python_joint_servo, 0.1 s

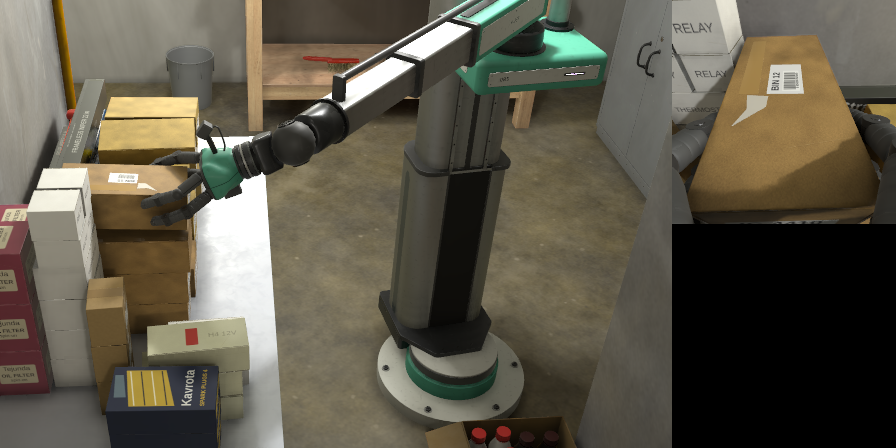R joints 49 202 231 -63 -51 162, 615 -921 1208, -12 -93 -36, -99 13 0, 89, tips 18 -52 147, 18 52 147, -18 53 147, -18 -52 147. Torso joints 967. Camera 1831 -974 1962, -79 24 -56, 26 96 4
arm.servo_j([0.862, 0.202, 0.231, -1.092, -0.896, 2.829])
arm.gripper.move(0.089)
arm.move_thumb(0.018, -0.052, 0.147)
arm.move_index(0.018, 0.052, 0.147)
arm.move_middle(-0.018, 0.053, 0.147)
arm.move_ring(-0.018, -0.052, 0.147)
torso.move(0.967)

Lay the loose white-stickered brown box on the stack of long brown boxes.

arm.servo_j([0.858, 0.207, 0.236, -1.054, -0.933, 2.821])
arm.gripper.move(0.074)
arm.move_thumb(0.018, -0.039, 0.147)
arm.move_index(0.018, 0.030, 0.146)
arm.move_middle(-0.018, 0.032, 0.147)
arm.move_ring(-0.018, -0.030, 0.146)
